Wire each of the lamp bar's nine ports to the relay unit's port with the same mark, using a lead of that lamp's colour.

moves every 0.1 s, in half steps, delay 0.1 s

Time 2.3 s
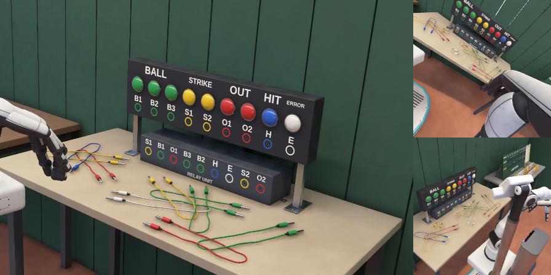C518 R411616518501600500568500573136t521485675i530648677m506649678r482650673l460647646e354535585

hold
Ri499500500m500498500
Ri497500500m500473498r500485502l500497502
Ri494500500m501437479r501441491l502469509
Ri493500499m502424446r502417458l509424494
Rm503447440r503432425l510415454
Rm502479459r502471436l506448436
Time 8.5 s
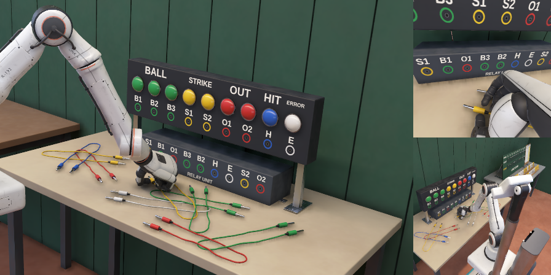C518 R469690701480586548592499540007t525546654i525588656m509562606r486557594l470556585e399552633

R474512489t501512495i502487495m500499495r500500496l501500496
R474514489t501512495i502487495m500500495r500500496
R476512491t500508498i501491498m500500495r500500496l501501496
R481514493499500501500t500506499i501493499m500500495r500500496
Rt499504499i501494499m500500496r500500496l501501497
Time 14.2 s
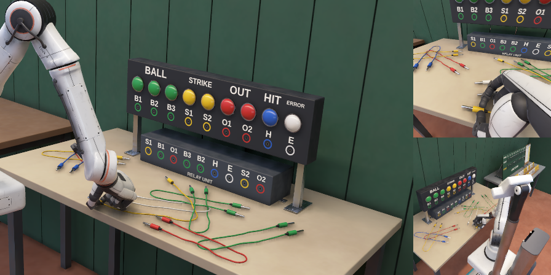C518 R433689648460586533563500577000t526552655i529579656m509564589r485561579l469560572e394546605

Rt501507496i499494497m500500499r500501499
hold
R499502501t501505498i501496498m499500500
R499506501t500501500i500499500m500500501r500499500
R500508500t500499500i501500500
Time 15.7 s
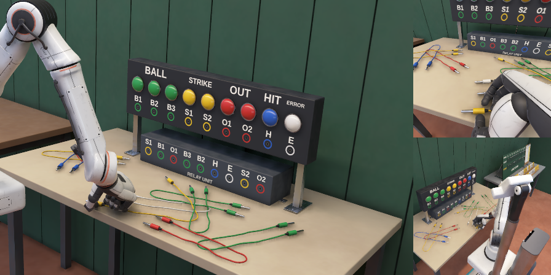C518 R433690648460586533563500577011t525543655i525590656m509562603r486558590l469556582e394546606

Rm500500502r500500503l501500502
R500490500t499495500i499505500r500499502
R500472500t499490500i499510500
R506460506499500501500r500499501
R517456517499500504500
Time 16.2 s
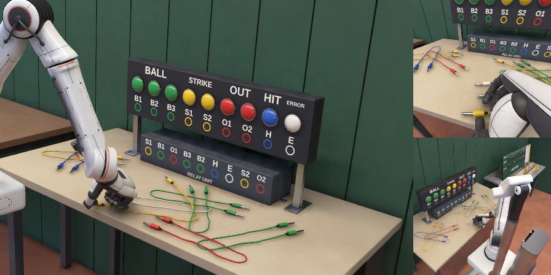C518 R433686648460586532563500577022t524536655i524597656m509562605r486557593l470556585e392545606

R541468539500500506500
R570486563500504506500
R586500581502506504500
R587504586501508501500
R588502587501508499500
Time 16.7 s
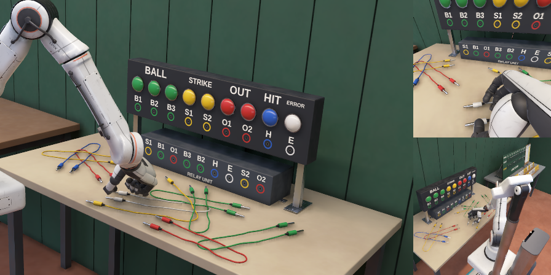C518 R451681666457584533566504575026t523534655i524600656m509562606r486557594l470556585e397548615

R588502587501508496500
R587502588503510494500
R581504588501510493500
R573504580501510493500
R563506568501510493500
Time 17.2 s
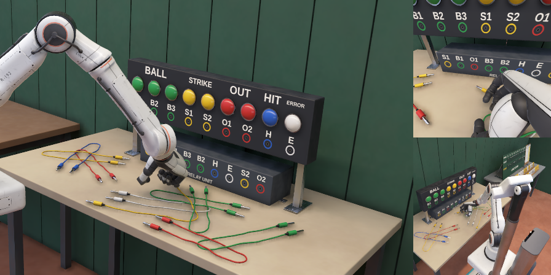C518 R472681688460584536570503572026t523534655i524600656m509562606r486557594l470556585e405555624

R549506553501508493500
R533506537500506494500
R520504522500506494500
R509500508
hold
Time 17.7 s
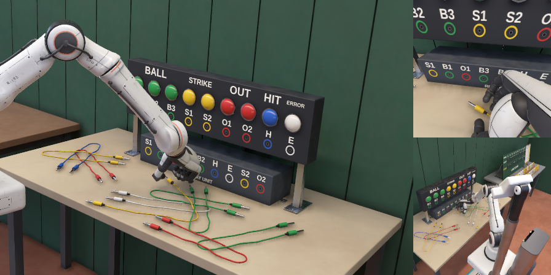C518 R482682699464586537573501568026t523534655i524600656m509562606r486557594l470556585e409561630

R499500499
hold
R503508508501498499500t501508500i500495500
R509520522501496499500
R511530524500496500500i500495500
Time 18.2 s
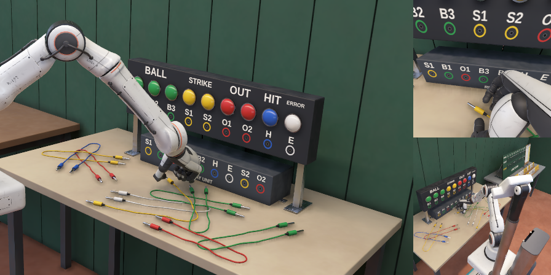C518 R483683701465586538573499569020t524538655i524597656m509562606r486557594l470556585e409562631

R507532515t500502500i500495500
R506528506i501495500
R501524501i501495500
R499518499t500502500i501495500
R497518497t500503500i500495500
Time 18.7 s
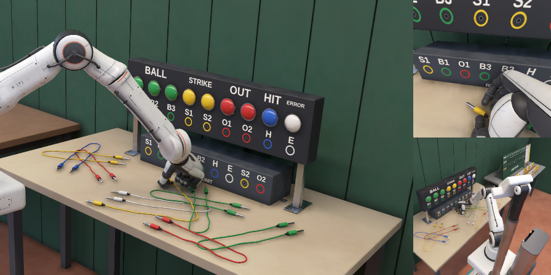C518 R485690704465586537572499570012t525542654i525589656m509562605r486557594l471556584e414568633

R496518499i500496500
Rt499503500i500496500
Rt499504501i500496501
Ri500496501
Rt498504501i500496501
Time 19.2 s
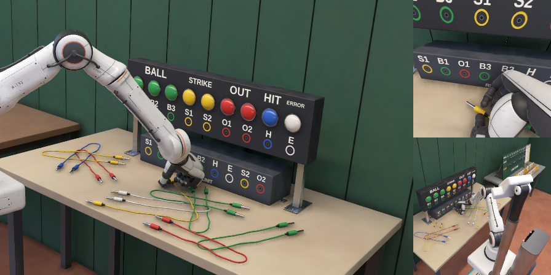C518 R485690704466586537572499570006t526545655i526583656m509562605r486557594l471556584e414568633

Rt498504500i500496501
Rt498504500i500496501
R494518497t498504500i500495500
Rt499504498i501496498m500500498r500501498l500500499
Rt500510495i502491494m500500496r500500496l500500496
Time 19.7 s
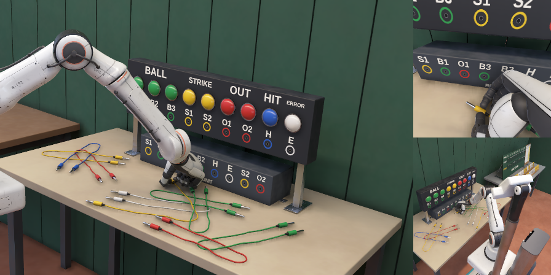C518 R485690704465586537572499569001t526548654i526580656m509561605r486557593l470556584e414568633

Rt500515493i502486492m500500495r500500496
Ri502487493m500500495r500500496l500500496
Rm500500495r500500496l501501496
Rm500500496r500500496
R494516497m500500496r500501496l500501497
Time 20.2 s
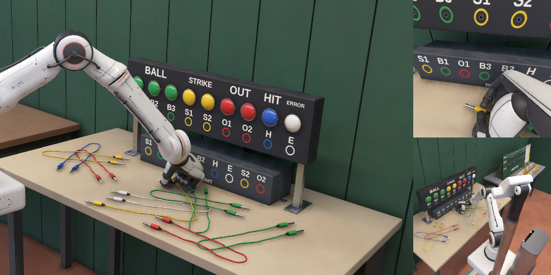C518 R485691704465586537572499569000t526551652i526578655m509562597r486557587l470557578e414568633

Rm500500496r499501496l500501497
Rm500500496r499501496l500501497
Rm500501496l500501497
Rm500501497r500502498l500501498
hold
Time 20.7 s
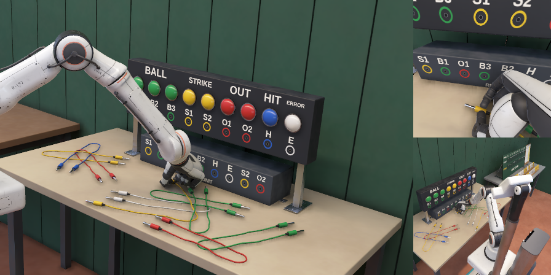C518 R485691704465586538572499569000t526551652i526578655m509562591r486558581l469559573e414569633

Rm500501498r500502498l500501499
R494504497
R494486497r499502499
R493464485501494501500
R491448469504488501500t502512496i502487494
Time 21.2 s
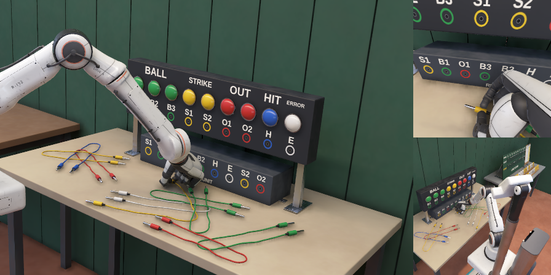C518 R484687703464586537571499571000t524551653i526578655m509564589r486561580l469560572e413566632

R483458437504480501500t503513495i503486493r500501499
R472478405504474501500t503514495
R467490386503472503500t503515494i503485492
R466496385500472503500
R465498386497472503500
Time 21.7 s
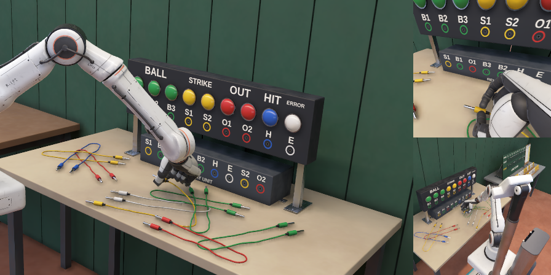C518 R478681681458585531556497583000t525551654i527578656m509564589r486561579l469560572e412563623

R463500385496472504500
R462502386496472504500
R463506391497472503500
R470516413497474503500
R477526437499478501500
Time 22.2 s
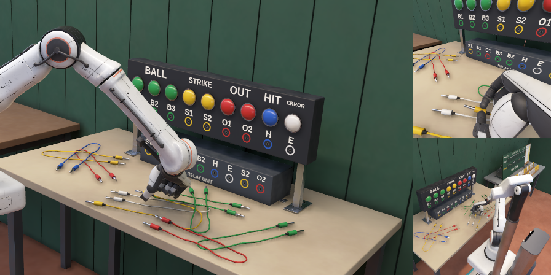C518 R468682651452586519535499594000t525551654i526578656m509564589r486561579l469560572e412563611

R486534465499484501500
R494536486t503513494i502486492
R499526499t503514494
Rt503509496i502490495m500501500
Rt502506498i501493497
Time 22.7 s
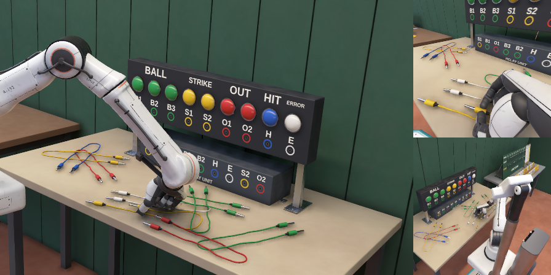C518 R466689644450585514526500596000t525551654i526578656m509564588r486561579l469560572e417569608

R499500499499500499500
hold
Ri501493496
R499504501t501503499i501497499
R499508501t500499500i500501500
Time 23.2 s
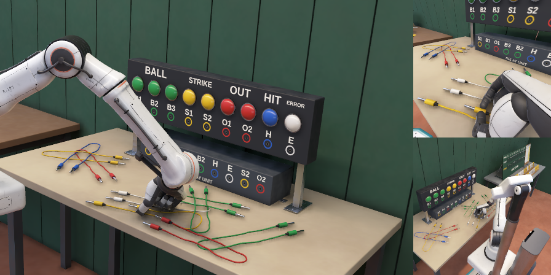C518 R466689644450586513526500596000t525550654i526578657m509565588r486561579l469560572e416568608

hold
R499506499t500498500i500501499
Rt500497500i500502499
Rt499495501i499504500
Rt498490502i498511500m500498507r500498506l501497504
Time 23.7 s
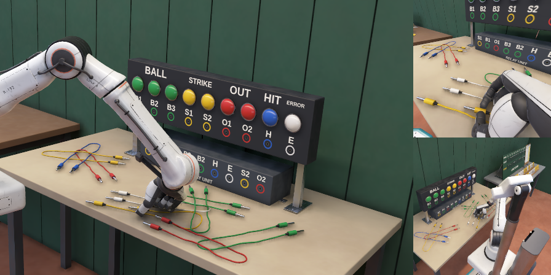C518 R466690644450586513526500596002t526549653i526581657m509565589r486561579l469560572e417569608

Rt498489502i499508500m500499508r500498505l500498504
Rt498491502m500499508r500497509l501497508
Rt497494502m500500508r500499506l501499504
Rm500499507r500500505
Rt497497502i500499500m500499505r500500503l500500502
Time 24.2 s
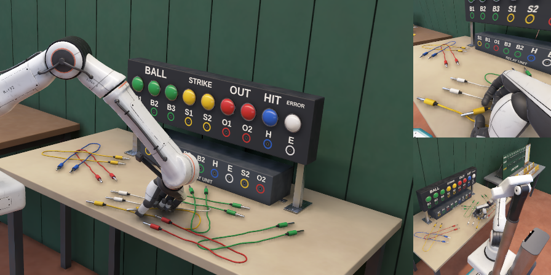C518 R466690644450586513526500596013t525542654i525590657m509562602r486558589l470556580e417569608

Rm500500503r500500503
Rm500500502l500500502
R499502499t497494502i500503500r500499502l501500502
R499486499t496487502i499509500l501500502
R497466500t496485501i499509499r500499501l501500502
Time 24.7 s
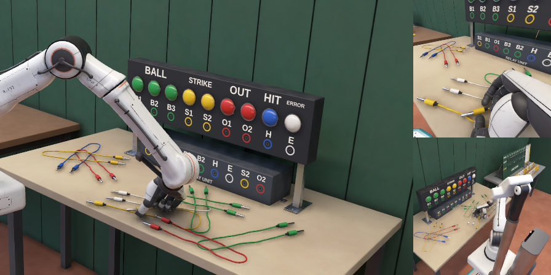C518 R466689644450586513526501596020t523537655i525593657m509562605r486557593l470556583e416568608

R497452503494500503500t499493500l500499502
R496448507485498505500t501502499
R491460521468496511500t502505499
R484476537452496515500
R480484550447500515500
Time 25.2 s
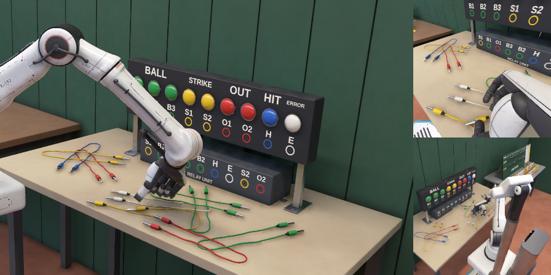C518 R464678646445584498525519595027t523533655i524599656m509562605r486557594l469555585e411562612

R476484557445504511500
R472484564444506504500
R466484570443508499500
R464484576446512493500
R465488577449514487500
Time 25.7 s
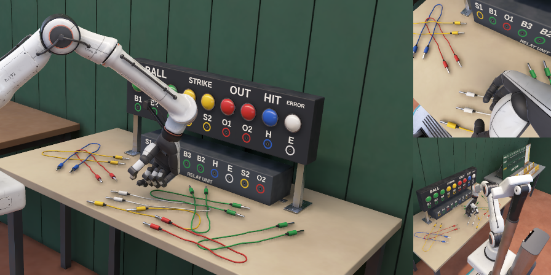C518 R456673661438568461528566570026t523533654i524599656m509562605r486557594l469555585e406558631

R462492580450516480500
R462494583453518474500
R461498582458518469500
R461502582464520463500
R462504580469522460500
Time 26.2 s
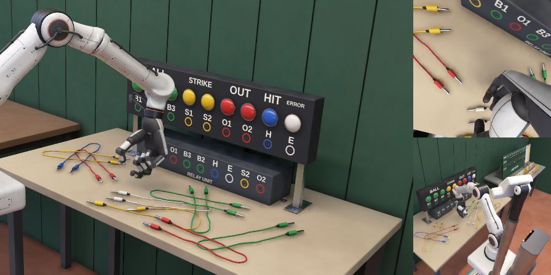C518 R445671685445560442558577526026t523533654i524599656m509562605r486557594l469555585e393556653

R465504580473522455500
R467506576480522454500
R468508574486524451500
R471510571492528451500
R472510570497530453500
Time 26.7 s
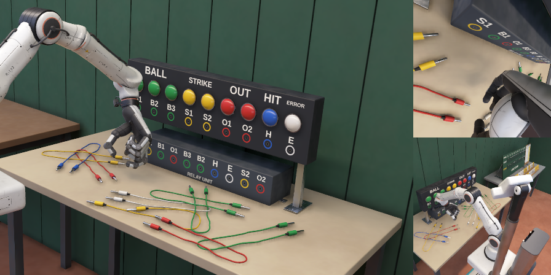C518 R438673704459570442587550499026t523533654i524599656m509562605r486557594l469555585e384558664

R476510566502532455500
R480510561506532456500
R484510557509536459500
R487508551510538460500
R488510547513538463500
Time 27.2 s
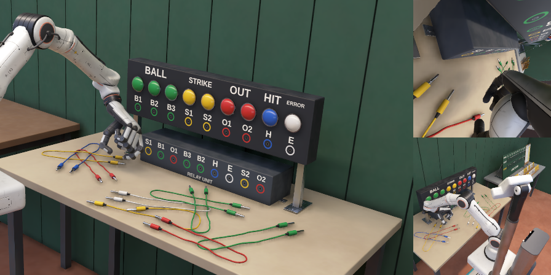C518 R433676722475586456594511469026t523533654i524599656m509562605r486557594l469555585e376563675

R490510546516540463500
R491508541517540464500
R493508540519540466500
R492508537520540467500
R494508536520538467500
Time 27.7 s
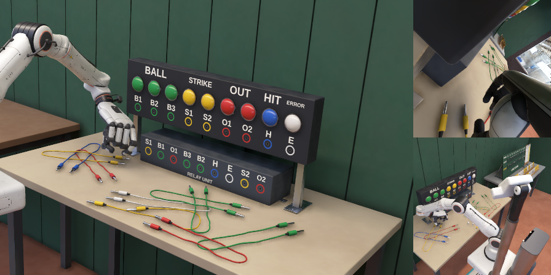C518 R431679736495597477575488435026t523533654i524599656m509562605r486557594l469555585e372571683

R494508536522538465500
R494508536522540465500
R494508533523540467500
R494508533523538467500
R495508531523536467500
